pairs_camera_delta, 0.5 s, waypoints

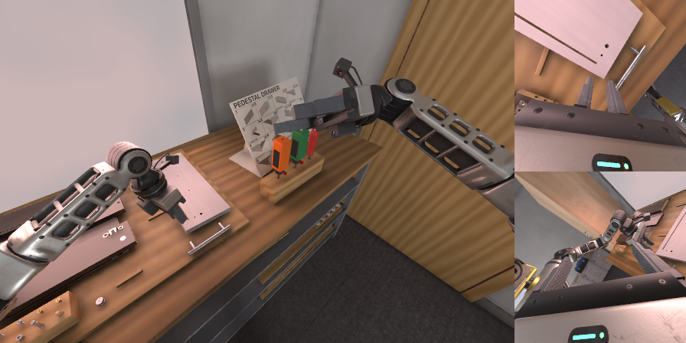R 54 -86 340, -96 23 -14, -15 -2 99, 110. L -214 121 531, 16 69 71, 85 27 -46, 24. Base. Camera 539, 0 -75 -66

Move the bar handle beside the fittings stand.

R: position x=+0 y=+0 z=+0 grip=+1 | L: position x=+83 y=+24 z=+0 rotation rx=-3.0 ry=+6.9 rz=+19.5 | base forward=+0 left=+0 turn_left=+0.0
